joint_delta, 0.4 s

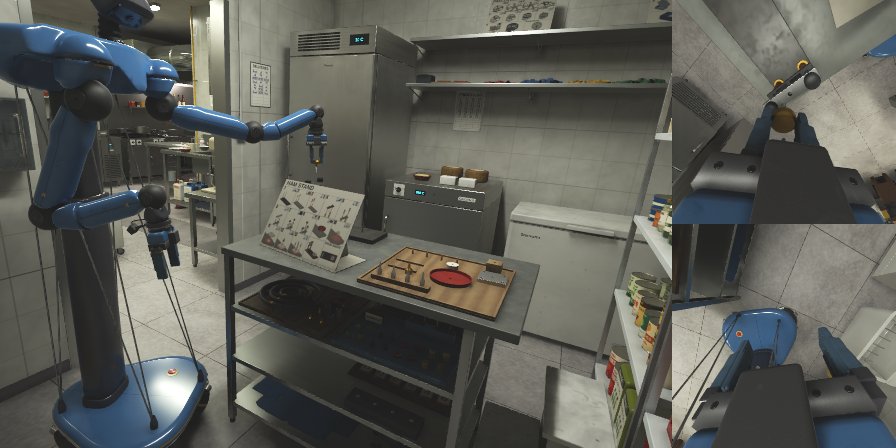R joints 0 -31 140 0 -100 -4, 269 -215 918, 15 0 -99, 8 -100 1, 94. L joints 31 70 44 1 -112 -109, 655 557 1188, 5 2 -100, -98 -20 -5, 35. Torso joints 735. Base. Camera 778 -1300 1383, -1 96 -26, 100 2 5

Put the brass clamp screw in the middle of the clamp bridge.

R501499500500501499500 L492481486496506491465 B500500500
